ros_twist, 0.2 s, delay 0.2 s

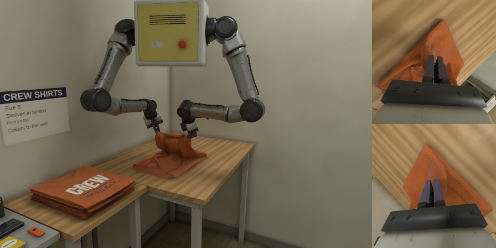R 138 -73 949, 47 -13 -87, -78 -51 -35, 5. L 204 151 949, 47 -13 -87, 40 -85 34, 6. Base. Camera -1186 -304 1302, 96 19 -21, 20 -98 1

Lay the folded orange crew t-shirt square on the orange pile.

right_twist: {linear: {x: -0.094, y: 0.031, z: -0.079}, angular: {x: -0.05, y: -0.22, z: 0.00}}
right_gripper: {position: 0.005}
left_twist: {linear: {x: -0.094, y: 0.029, z: -0.078}, angular: {x: -0.03, y: -0.19, z: 0.00}}
left_gripper: {position: 0.005}
cmd_vel: {linear: {x: 0.000, y: 0.000}, angular: {z: 0.00}}
